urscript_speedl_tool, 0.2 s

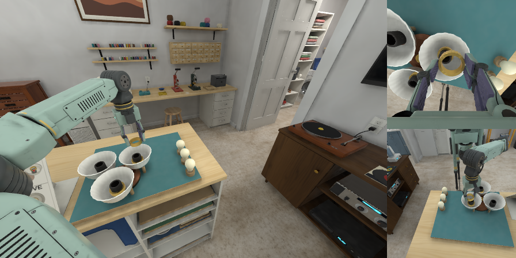R -260 344 458, 1 100 0, 76 -1 65, 50. Base. Camera 529, 0 54 84, 100 0 0

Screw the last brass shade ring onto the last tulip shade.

speedl(in_tool([0.052, -0.167, -0.001, 0.01, 0.03, -2.04]), a=5)
rq_move(170)
set_base([0.000, 0.000, 0.00])
